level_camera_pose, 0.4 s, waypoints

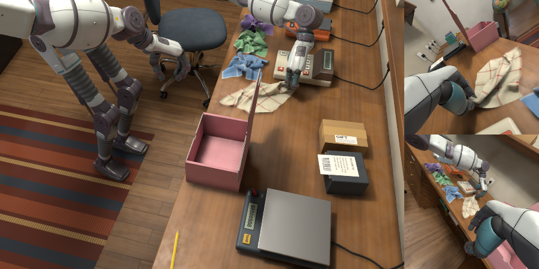R -109 801 979, 0 100 0, 97 0 24, 32, tips 21 32 153, 30 84 154, 5 84 155. L 344 946 1099, 1 100 0, 23 0 97, 0, tips 17 -53 151, 30 -65 154, 6 -67 154. Base. Camera 1743, 0 75 66, 100 0 0
R473700495500600500597500524032t500500500i500500500m500500500 L586736525501600500523500597000t500500500i500500500m500500500 B500500500

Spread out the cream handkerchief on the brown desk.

R472700495499600500597501524032t500499500m500501500 L586737525500600500524500597000t509469486i499521490m501511495
